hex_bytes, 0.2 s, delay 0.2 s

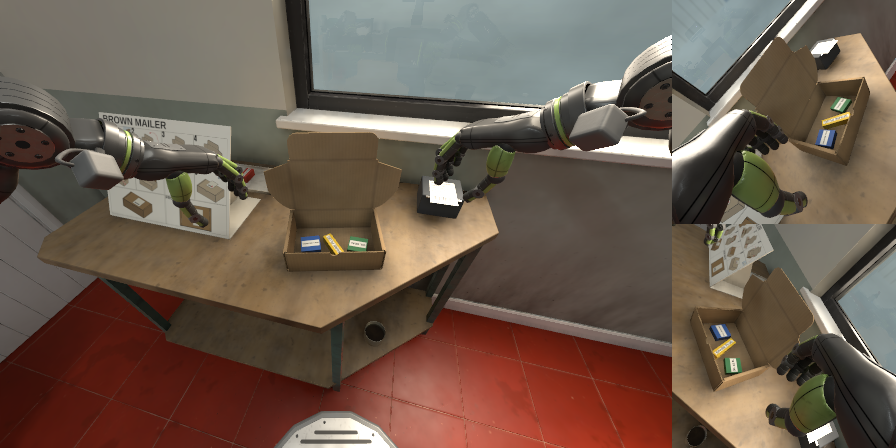R 200 228 332, -11 99 13, -65 -17 74, 37, tips 15 21 124, 21 73 125, 4 73 125, -12 74 122, -28 76 109. L -198 262 321, 12 99 12, -63 17 -76, 64, tips 15 -8 125, 21 -86 126, 4 -86 125, -12 -86 122, -28 -89 109. Base. Head 0 44. Camera 501, 0 69 72, 100 0 0

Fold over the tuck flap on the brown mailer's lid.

8007E08B28008008009B48008008008008008008008008008008008008008008007FF8218AC800800800574800800800800800800800800800800800800800800800800800800800800
